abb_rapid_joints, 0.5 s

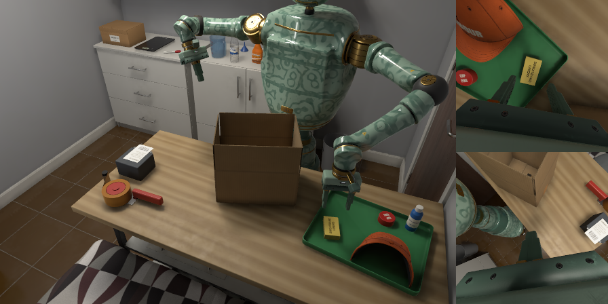R joints 49 82 -32 125 139 -100 -4, 355 -302 352, 10 42 -90, 97 -23 0, 0. L joints 96 61 -121 97 99 -68 91, 456 387 127, 9 5 -99, 53 -85 0, 64. Torso joints 409. Base. Camera 1260 617 919, -61 -52 -60, -64 77 -2
T_ROB_R: MoveAbsJ [49.2,82.4,-31.9,125.4,139.0,-99.7,-4.3], vmax, fine, tool0;
T_ROB_R: g_MoveTo 0.0;
T_ROB_L: MoveAbsJ [95.5,60.7,-121.2,96.8,99.2,-68.2,90.6], vmax, fine, tool0;
T_ROB_L: g_MoveTo 64.2;
Set_torso [409.1];
Set_base [0.0,0.0,0.0];

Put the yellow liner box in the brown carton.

T_ROB_R: MoveAbsJ [49.1,82.5,-31.9,125.5,139.0,-99.6,-4.4], vmax, fine, tool0;
T_ROB_L: MoveAbsJ [83.6,53.5,-122.0,85.4,92.7,-54.6,85.2], vmax, fine, tool0;
